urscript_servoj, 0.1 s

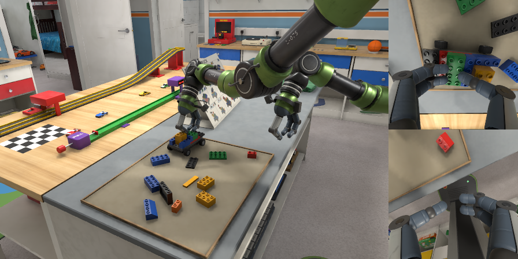R joints -36 -16 132 27 -86 140, 302 1 119, 0 0 -100, -14 -99 0, 21, tips 0 -19 130, 12 18 131, -12 18 131. L joints -20 40 48 -37 -105 -68, 650 78 65, 0 0 -100, -10 99 0, 15, tips 0 17 129, 12 -16 131, -12 -16 131. Torso joints 616. Base. Camera -46 802 533, 62 -67 -41, -74 -67 -3
servoj([-0.6302, -0.2708, 2.2967, 0.4759, -1.5061, 2.4393]) # right
rq_move(213) # right
set_thumb([0.000, -0.019, 0.130]) # right
set_index([0.012, 0.018, 0.131]) # right
set_middle([-0.012, 0.018, 0.131]) # right
servoj([-0.3526, 0.7046, 0.8406, -0.6371, -1.8337, -1.1915]) # left
rq_move(224) # left
set_thumb([0.000, 0.017, 0.129]) # left
set_index([0.012, -0.016, 0.131]) # left
set_middle([-0.012, -0.016, 0.131]) # left
set_torso([0.616])
set_base([0.000, 0.000, 0.0000])

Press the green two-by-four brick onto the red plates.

servoj([-0.6313, -0.2716, 2.2972, 0.4751, -1.5052, 2.4399]) # right
set_thumb([0.000, -0.020, 0.130]) # right
set_index([0.012, 0.019, 0.131]) # right
servoj([-0.3422, 0.6621, 0.9730, -0.6589, -1.8918, -1.2684]) # left
rq_move(208) # left
set_thumb([0.000, 0.021, 0.129]) # left
set_index([0.012, -0.020, 0.131]) # left
set_middle([-0.012, -0.021, 0.131]) # left
set_base([0.000, 0.000, -0.0002])
